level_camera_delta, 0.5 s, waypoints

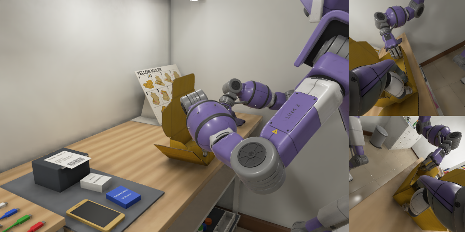R 184 407 1078, -23 97 9, -33 0 -94, 3, tips 15 39 122, 22 58 125, 4 56 122, -13 55 120. L 108 383 864, -1 100 1, -34 1 -94, 0, tips 16 -39 124, 21 -50 125, 3 -49 123, -12 -49 121. Base. Camera 1214, 0 28 96, 100 0 0

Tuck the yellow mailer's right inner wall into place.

R499500499500500500497t501528486i498484493m501490494r501497499 L498499500499499499502t500503500i500497500m499497500r500497500 B500500500
